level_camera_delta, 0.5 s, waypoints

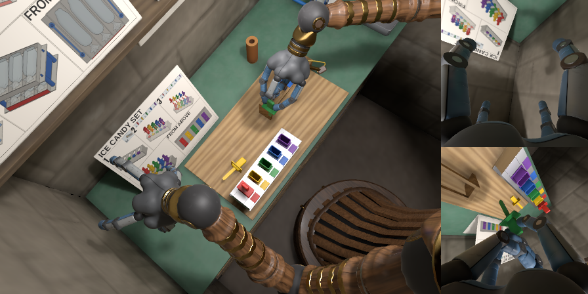R 60 951 459, -38 79 -47, -50 -61 -61, 0, tips 0 35 114, 20 0 181, -1 -8 139, -20 0 181. L -299 788 135, -68 71 20, 41 59 -69, 195, tips 0 110 179, 110 0 179, 0 -110 179, -110 0 179. Base. Camera 1211, -11 94 31, 99 11 0

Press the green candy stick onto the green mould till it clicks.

R482482376499500500500t500499505i486500494m500493488r514500493 L500500500 B500500500
